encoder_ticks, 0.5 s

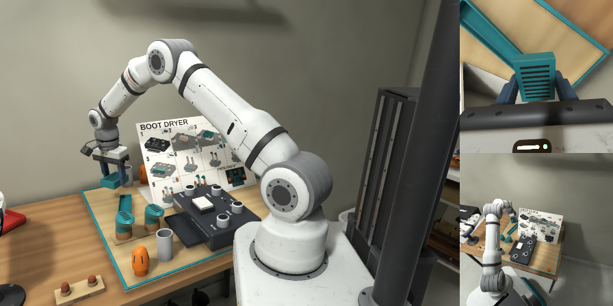R joints 41 53 73 -8 51 78, 553 -457 93, -4 -10 -99, 91 -41 1, 56. Torso joints 528. Base. Camera 228 565 574, -6 -94 -35, -100 5 3
2513,2656,2883,1962,2631,2936,56,528,0,0,2048

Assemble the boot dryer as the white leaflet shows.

2504,2451,3185,1966,2521,2731,44,528,0,0,2048
